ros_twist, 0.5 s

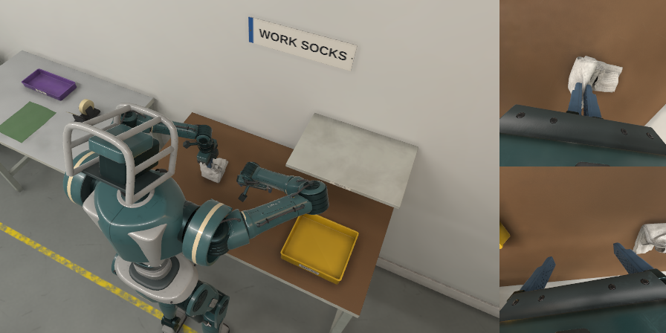R 448 -155 933, 33 8 -94, -20 98 1, 110. L 488 92 896, 4 1 -100, 99 12 5, 6. Base. Camera -330 -545 2221, 53 28 -80, 45 -89 -2

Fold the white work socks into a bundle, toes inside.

right_twist: {linear: {x: 0.000, y: 0.000, z: 0.000}, angular: {x: 0.00, y: 0.00, z: 0.00}}
right_gripper: {position: 0.110}
left_twist: {linear: {x: 0.124, y: 0.014, z: -0.088}, angular: {x: -0.02, y: 0.09, z: 0.02}}
left_gripper: {position: 0.030}
cmd_vel: {linear: {x: 0.000, y: 0.000}, angular: {z: 0.000}}
